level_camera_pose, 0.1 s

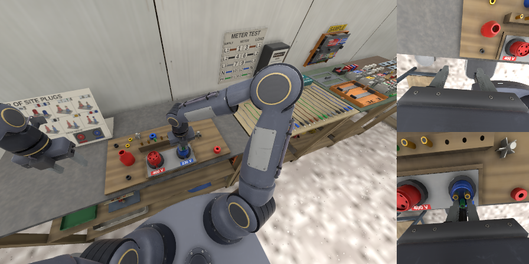R -74 562 347, 0 100 0, 94 0 34, 17. L -432 428 189, 0 100 0, 94 0 34, 63. Base. Camera 677, 0 78 62, 100 0 0
R481641337500600500594500534017 L392607297500600500594500534063 B500500500

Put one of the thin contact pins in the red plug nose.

R482636337 L395610303500600500595500531024
